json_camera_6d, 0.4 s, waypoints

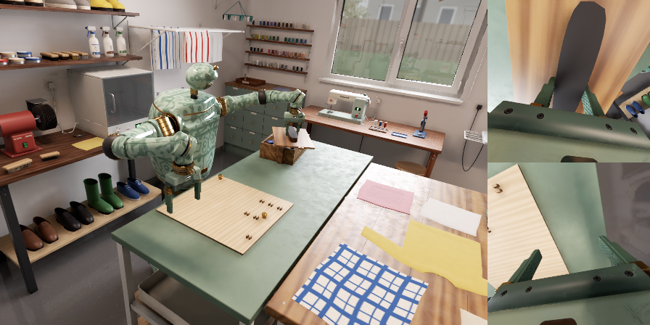R -203 136 1058, -6 91 42, -64 29 -71, 110. L 277 -166 1783, -7 91 41, -100 -8 0, 48. Base. Camera 757, 7 -90 -42
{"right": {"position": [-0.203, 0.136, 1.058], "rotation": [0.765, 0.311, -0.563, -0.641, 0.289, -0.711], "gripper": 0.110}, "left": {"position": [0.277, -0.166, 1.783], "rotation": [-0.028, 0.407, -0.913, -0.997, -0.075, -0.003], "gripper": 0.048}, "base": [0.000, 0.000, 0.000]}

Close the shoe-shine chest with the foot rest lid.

{"right": {"position": [-0.204, 0.136, 1.058], "rotation": [0.765, 0.311, -0.563, -0.641, 0.288, -0.712], "gripper": 0.110}, "left": {"position": [0.272, -0.212, 1.889], "rotation": [-0.382, 0.355, -0.853, -0.921, -0.216, 0.323], "gripper": 0.038}, "base": [0.000, 0.000, 0.000]}
